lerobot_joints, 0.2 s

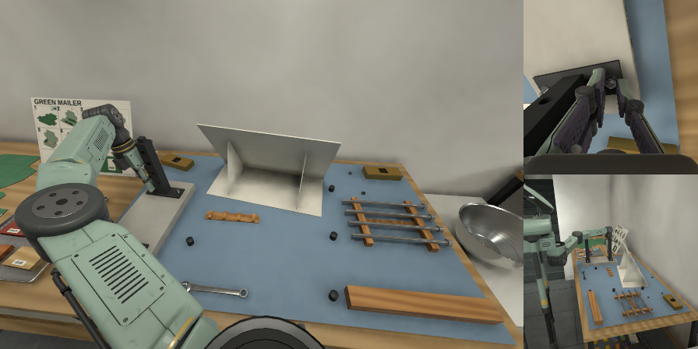R joints -64 101 101 45 65 95 42, 735 412 70, -2 -18 -98, 38 91 -18, 13. Torso joints 599. Base. Camera 240 3 557, 75 3 -66, 3 -100 0
{"j1.pos": -63.8, "j2.pos": 100.9, "j3.pos": 100.5, "j4.pos": 45.0, "j5.pos": 65.4, "j6.pos": 95.1, "j7.pos": 42.0, "grip.pos": 11, "t1.pos": 599.2, "forward.pos": 0.0, "left.pos": 0.0, "turn_left.pos": 0.0}

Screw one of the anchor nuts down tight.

{"j1.pos": -63.9, "j2.pos": 100.4, "j3.pos": 99.3, "j4.pos": 45.0, "j5.pos": 66.6, "j6.pos": 95.8, "j7.pos": 56.5, "grip.pos": 10, "t1.pos": 599.2, "forward.pos": 0.0, "left.pos": 0.1, "turn_left.pos": 0.0}
